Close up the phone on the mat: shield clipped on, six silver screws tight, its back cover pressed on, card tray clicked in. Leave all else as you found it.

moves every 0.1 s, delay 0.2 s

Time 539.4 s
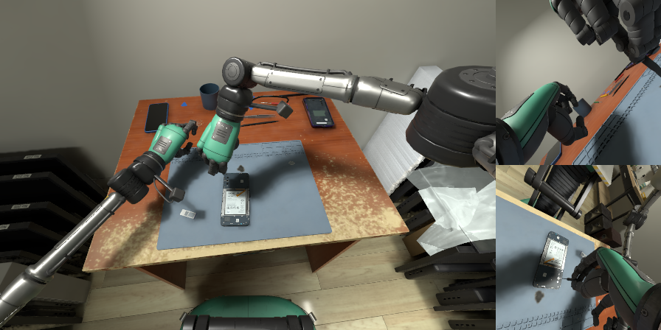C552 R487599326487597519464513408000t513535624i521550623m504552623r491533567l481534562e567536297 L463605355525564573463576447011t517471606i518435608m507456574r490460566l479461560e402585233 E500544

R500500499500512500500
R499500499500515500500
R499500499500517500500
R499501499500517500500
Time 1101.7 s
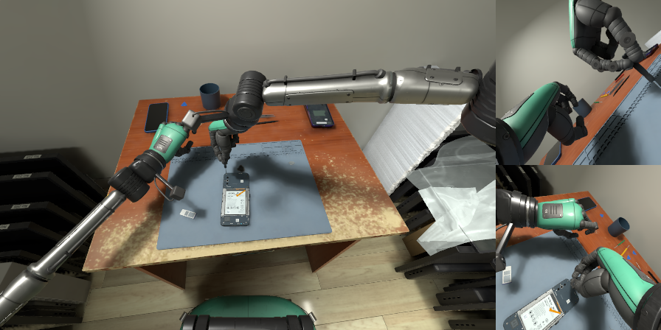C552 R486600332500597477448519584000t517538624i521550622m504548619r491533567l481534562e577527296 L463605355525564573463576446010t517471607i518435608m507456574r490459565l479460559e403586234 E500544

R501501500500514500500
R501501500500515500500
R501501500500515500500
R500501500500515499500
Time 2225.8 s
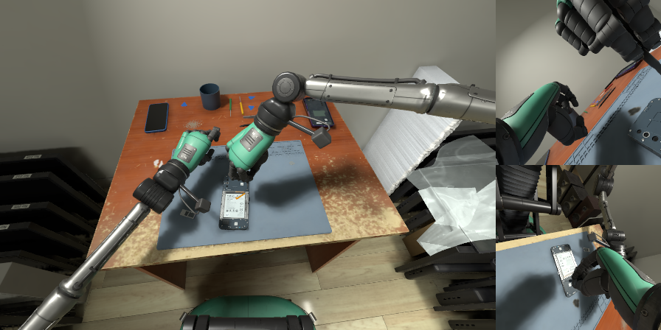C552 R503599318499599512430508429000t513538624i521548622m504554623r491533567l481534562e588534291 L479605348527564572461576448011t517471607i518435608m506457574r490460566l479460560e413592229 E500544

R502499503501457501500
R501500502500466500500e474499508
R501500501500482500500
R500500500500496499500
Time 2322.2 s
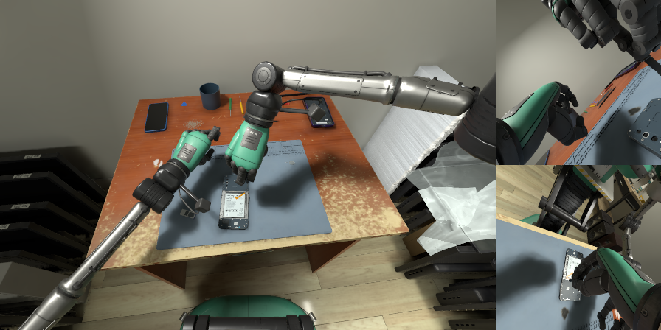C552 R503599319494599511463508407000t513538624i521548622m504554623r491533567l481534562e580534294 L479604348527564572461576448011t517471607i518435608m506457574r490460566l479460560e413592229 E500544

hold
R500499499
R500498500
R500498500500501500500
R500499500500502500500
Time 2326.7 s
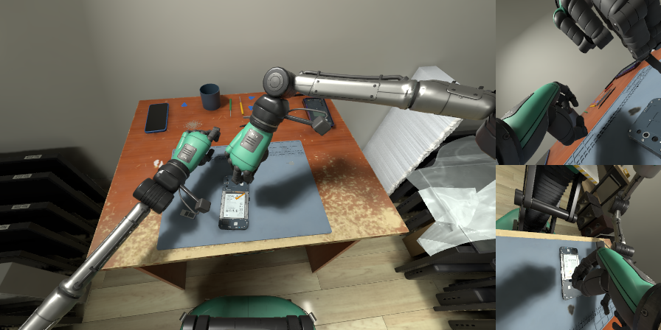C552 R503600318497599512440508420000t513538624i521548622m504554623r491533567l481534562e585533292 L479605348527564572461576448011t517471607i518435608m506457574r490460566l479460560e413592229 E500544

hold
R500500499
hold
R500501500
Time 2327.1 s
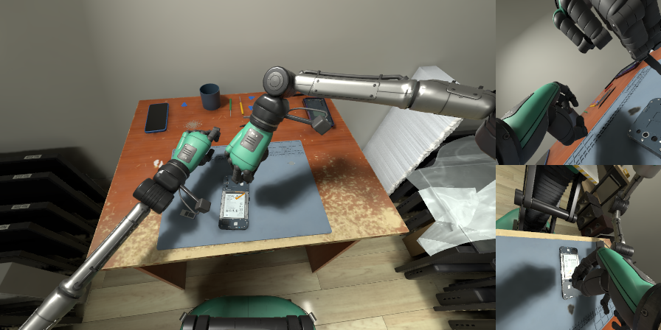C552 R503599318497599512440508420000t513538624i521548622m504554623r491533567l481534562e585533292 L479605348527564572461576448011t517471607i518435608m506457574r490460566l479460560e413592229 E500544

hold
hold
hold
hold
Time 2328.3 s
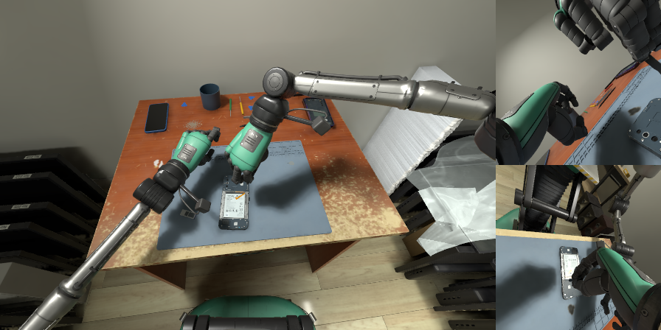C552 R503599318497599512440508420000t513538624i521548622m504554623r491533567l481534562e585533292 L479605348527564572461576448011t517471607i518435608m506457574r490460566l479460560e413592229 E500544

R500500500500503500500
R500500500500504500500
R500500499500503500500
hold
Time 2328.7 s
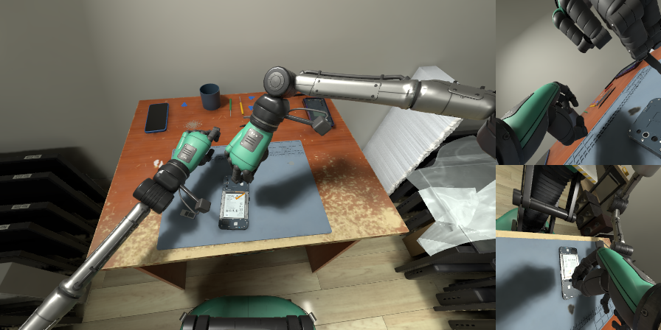C552 R503599318497599512438508422000t513538624i521548622m504554623r491533567l481534562e586533292 L479605348527564572461576448011t517471607i518435608m506457574r490460566l479460560e413592229 E500544

R500500500
hold
hold
R500499500500502500500
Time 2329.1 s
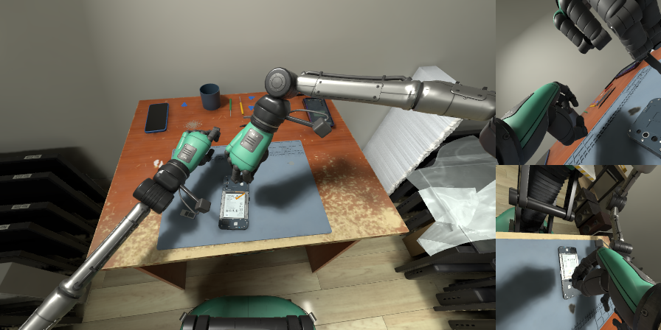C552 R503600318497599512436508423000t513538624i521548622m504554623r491533567l481534562e586533292 L479605348527564572461576448011t517471607i518435608m506457574r490460566l479460560e413592229 E500544

R500499500500504500500
hold
hold
R499500500500502500500
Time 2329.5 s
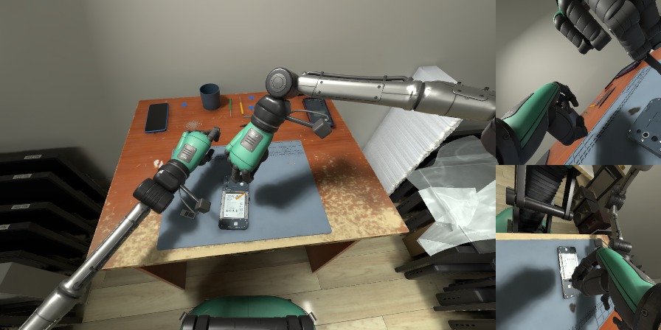C552 R503599318498599512434508426000t513538624i521548622m504554623r491533567l481534562e587533292 L479605348527564572461576448011t517471607i518435608m506457574r490460566l479460560e413592229 E500544

R499500500500504500500
hold
hold
hold
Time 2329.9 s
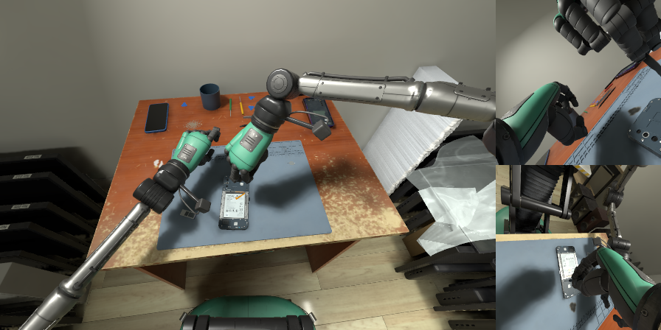C552 R503599318498599512431508428000t513538624i521548622m504554623r491533567l481534562e588533291 L479605348527564572461576448011t517471607i518435608m506457574r490460566l479460560e413592229 E500544

hold
R500500499
R500501499
R500501500
hold
R500500500
hold
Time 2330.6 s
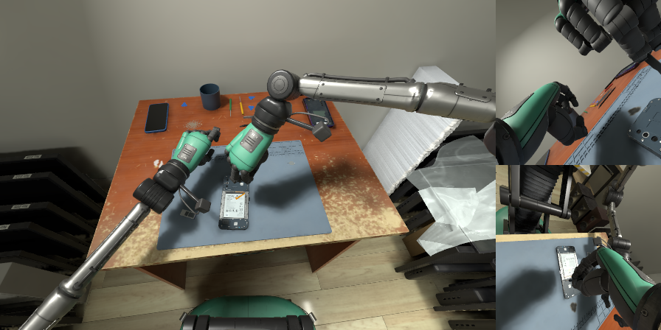C552 R503600318498599512431508428000t513538624i521548622m504554623r491533567l481534562e588533291 L479605348527564572461576448011t517471607i518435608m506457574r490460566l479460560e413592229 E500544

hold
hold
hold
hold
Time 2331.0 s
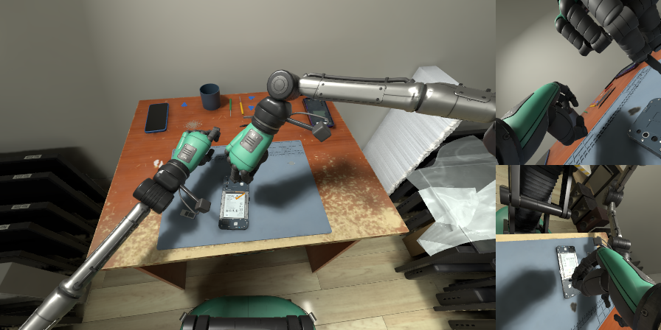C552 R503600318498599512431508428000t513538624i521548622m504554623r491533567l481534562e588533291 L479605348527564572461576448011t517471607i518435608m506457574r490460566l479460560e413592229 E500544

hold
hold
hold
hold
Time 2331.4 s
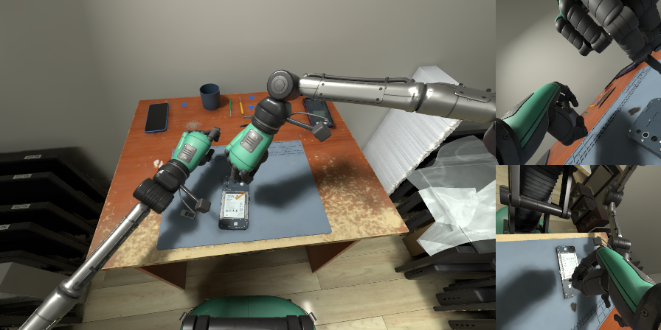C552 R503600318498599512431508428000t513538624i521548622m504554623r491533567l481534562e588533291 L479605348527564572461576448011t517471607i518435608m506457574r490460566l479460560e413592229 E500544

hold
hold
hold
hold
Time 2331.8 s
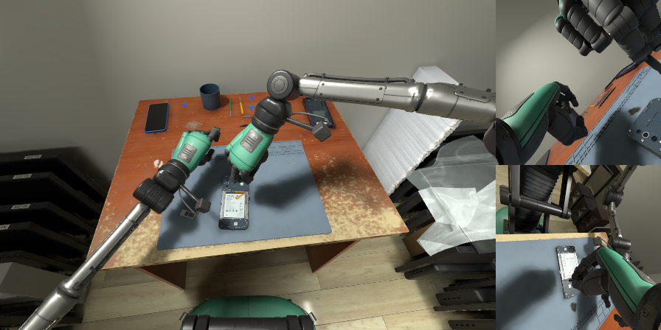C552 R503600318498599512431508428000t513538624i521548622m504554623r491533567l481534562e588533291 L479605348527564572461576448011t517471607i518435608m506457574r490460566l479460560e413592229 E500544

hold
hold
hold
hold
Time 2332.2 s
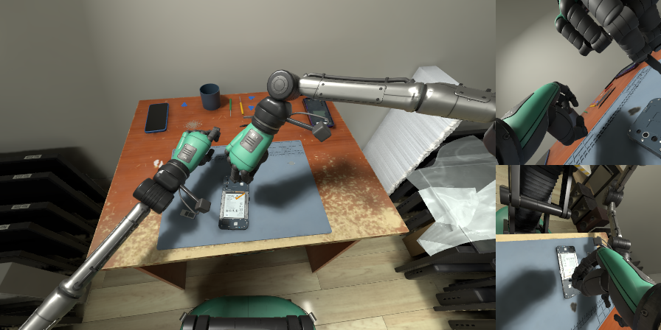C552 R503600318498599512431508428000t513538624i521548622m504554623r491533567l481534562e588533291 L479605348527564572461576448011t517471607i518435608m506457574r490460566l479460560e413592229 E500544

hold
hold
hold
hold
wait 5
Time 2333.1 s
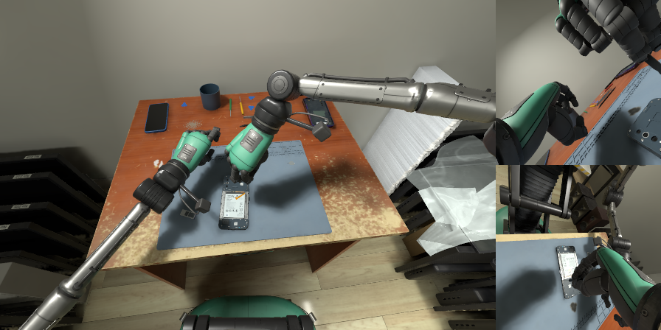C552 R503600318498599512431508428000t513538624i521548622m504554623r491533567l481534562e588533291 L479605348527564572461576448011t517471607i518435608m506457574r490460566l479460560e413592229 E500544

hold
hold
hold
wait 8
R500499500
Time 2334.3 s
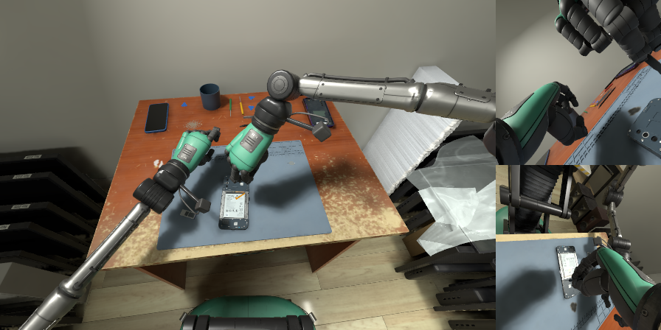C552 R503600318498599512431508428000t513538624i521548622m504554623r491533567l481534562e588533291 L479605348527564572461576448011t517471607i518435608m506457574r490460566l479460560e413592229 E500544

R500498500
R500498500500501500500
R500499500500502500500
R500500500500504500500
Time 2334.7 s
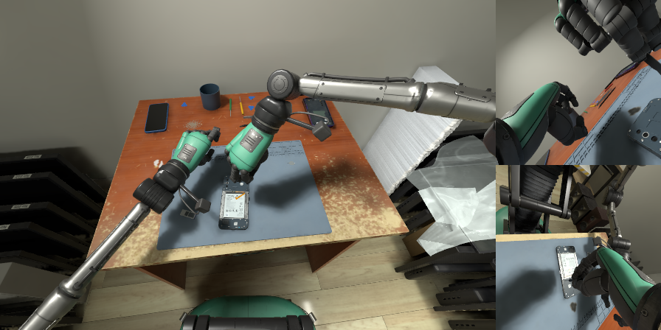C552 R503599318498599512431508428000t513538624i521548622m504554623r491533567l481534562e588533291 L479605348527564572461576448011t517471607i518435608m506457574r490460566l479460560e413592229 E500544

R500500499500504500500
R500500499500503500500
hold
hold
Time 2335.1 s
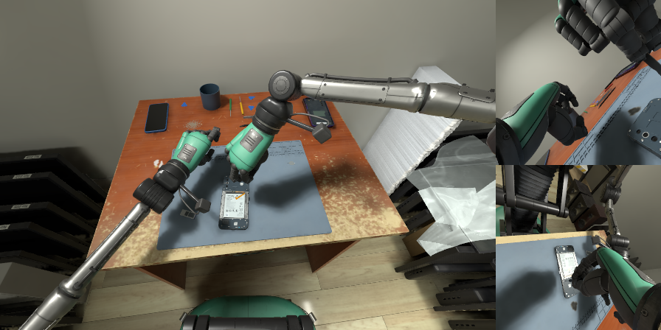C552 R503600318499599512428508431000t513538624i521548622m504554623r491533567l481534562e589533291 L479605348527564572461576448011t517471607i518435608m506457574r490460566l479460560e413592229 E500544

R500499500500502500500
R500499500500504500500
hold
hold
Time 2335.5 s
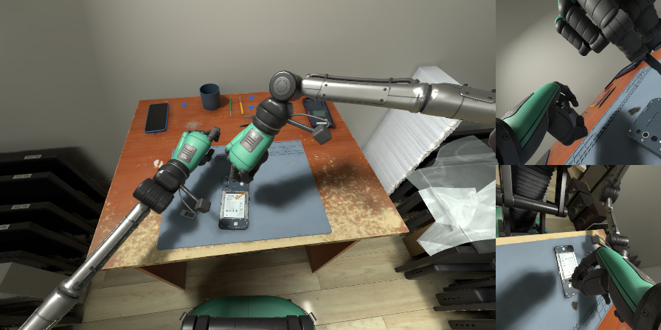C552 R503599318499599512426508434000t513538624i521548622m504554623r491533567l481534562e589533291 L479605348527564572461576448011t517471607i518435608m506457574r490460566l479460560e413592229 E500544

hold
R499500500500502500500
R499500499500503500500
R500500499500503500500
hold
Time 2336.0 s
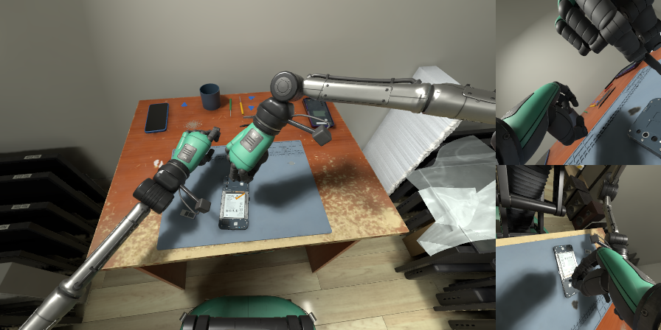C552 R503599318500599512424508436000t513538624i521548622m504554623r491533567l481534562e590533290 L479605348527564572461576448011t517471607i518435608m506457574r490460566l479460560e413592229 E500544

hold
hold
R500500500500501500500
hold
R500499500500498500500
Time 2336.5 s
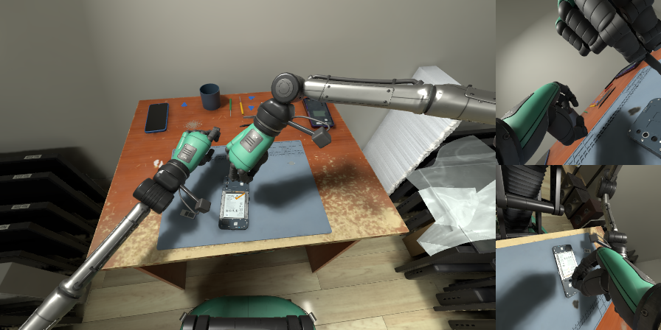C552 R503600318500599512422508437000t513538624i521548622m504554623r491533567l481534562e590533290 L479605348527564572461576448011t517471607i518435608m506457574r490460566l479460560e413592229 E500544

R500498500500492500500e494497503
R500498501500484500500
R501498501500476500500
R502500502500466500500
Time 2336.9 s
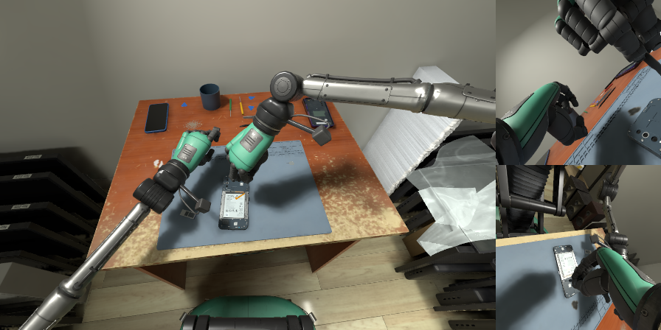C552 R503599318499599512429508430000t513538624i521548622m504554623r491533567l481534562e588532291 L479605348527564572461576448011t517471607i518435608m506457574r490460566l479460560e413592229 E500544

R502499502501460500500e472502511
R501500502501462500500
R501500502500470500500
hold
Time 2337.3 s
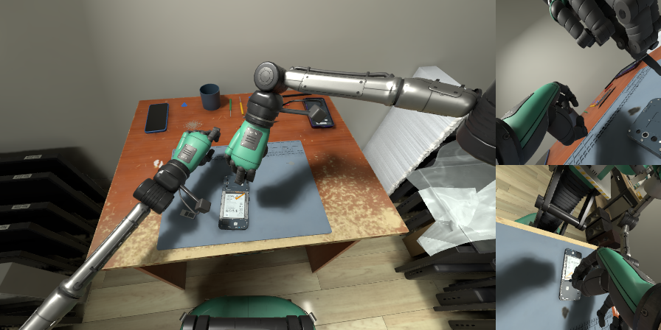C552 R503599319492599511471508405000t513538624i521548622m504554623r491533567l481534562e578534295 L479605348527564572461576448011t517471607i518435608m506457574r490460566l479460560e413592229 E500544

R500501500500497500500
R500501499501505500500
R501501499500507500500
R500500499
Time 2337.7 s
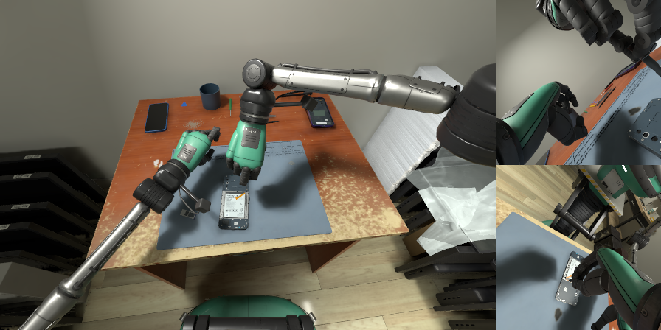C552 R503599319491599510482508402000t513538624i521548622m504554623r491533567l481534562e576534296 L479605348527564572461576448011t517471607i518435608m506457574r490460566l479460560e413592229 E500544

R500500499500502500500
Re500496500
hold
hold
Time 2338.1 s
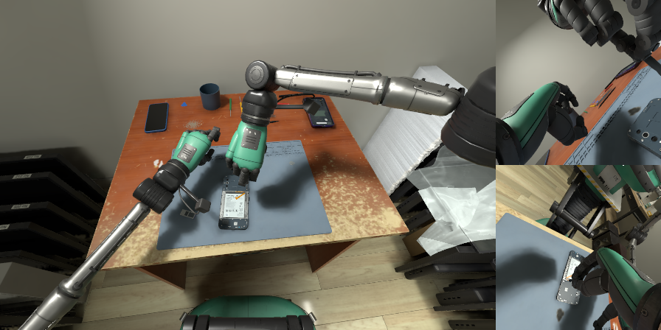C552 R503599319492599510478508403000t513538624i521548622m504554623r491533567l481534562e577534295 L479605348527564572461576448011t517471607i518435608m506457574r490460566l479460560e413592229 E500544

R500500500
R500500500500501500500
R500500500500503500500
R500500500500503500500
R500499500500502500500
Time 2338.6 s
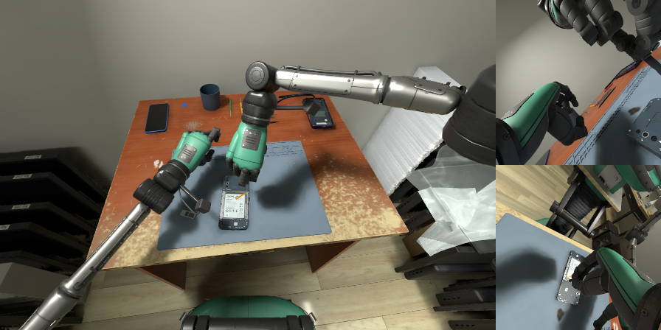C552 R503600319492599510477508403000t513538624i521548622m504554623r491533567l481534562e577534295 L479605348527564572461576448011t517471607i518435608m506457574r490460566l479460560e413592229 E500544

hold
hold
hold
R500500499500502500500
